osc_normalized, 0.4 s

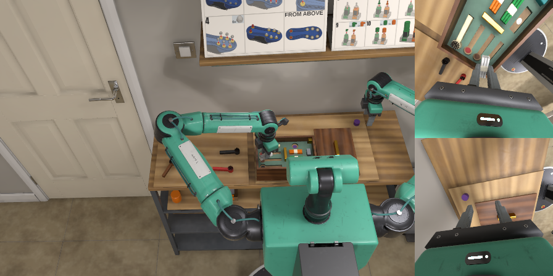R 633 -332 156, 0 0 -100, -100 2 0, 53. L 471 114 156, 0 1 -100, -90 -43 -1, 17. Base. Camera -534 214 1637, 59 8 -80, 1 -100 -9

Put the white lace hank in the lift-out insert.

[0.000, -0.003, -0.001, 0.000, 0.000, 0.000, 0.04, -0.072, -0.555, -0.013, 0.007, 0.001, -0.487, 0.86, 0.000, 0.000, 0.000]
